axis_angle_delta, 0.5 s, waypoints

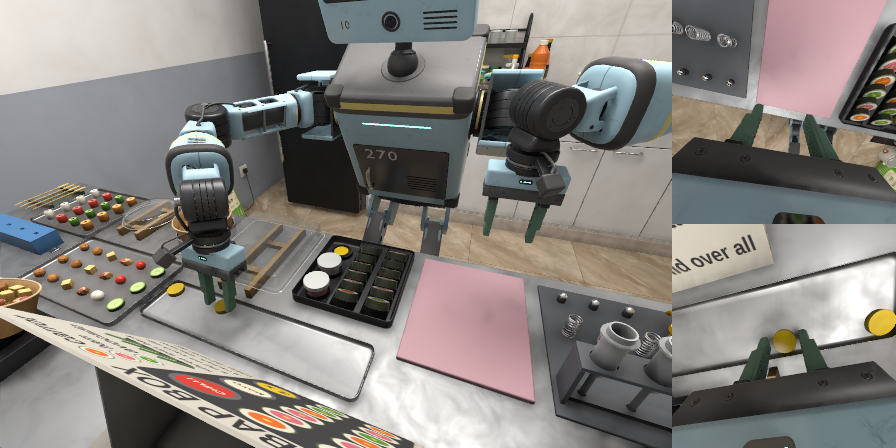R 647 -214 827, 18 0 -98, 0 -100 0, 40. L 411 268 947, -1 0 -100, 1 -100 0, 56. Base. Camera 948 187 1273, -76 -36 -54, -40 92 -5

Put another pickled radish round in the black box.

right position: -0.1 0.1 -0.5; rotation: 0.84 -0.54 -0.08 0.4; gripper: 3.4
left position: 0.0 0.0 0.0
base: 0.0 0.0 0.0
